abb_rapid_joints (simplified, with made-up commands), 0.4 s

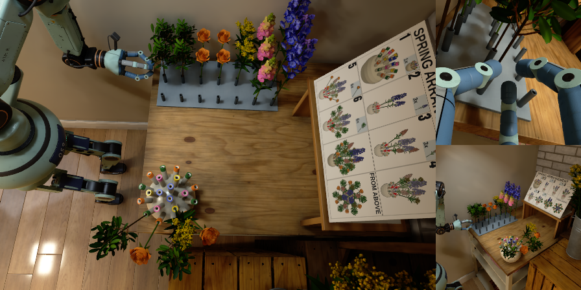R joints -56 41 136 62 -92 88, 375 249 98, 99 -10 -12, -10 -100 1, 18, tips 0 -16 146, 15 9 147, -15 9 147. Torso joints 204. Base. Camera 589 -324 955, 4 32 -95, 100 1 4
MoveAbsJ [-56.1,41.5,136.1,61.6,-92.4,88.3], v10, fine, tool0;
g_MoveTo 17.7;
Set_thumb [0.0,-16.4,146.2];
Set_index [14.7,8.8,146.6];
Set_middle [-14.5,8.9,146.9];
Set_torso [203.8];
Set_base [0.0,0.0,0.0];

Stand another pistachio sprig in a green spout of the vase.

MoveAbsJ [-54.4,41.3,135.3,59.8,-91.9,88.1], v30, fine, tool0;
g_MoveTo 17.6;
Set_thumb [0.0,-16.5,146.2];
Set_index [14.9,8.8,146.6];
Set_middle [-14.5,8.8,146.9];
Set_base [0.0,-0.1,0.0];
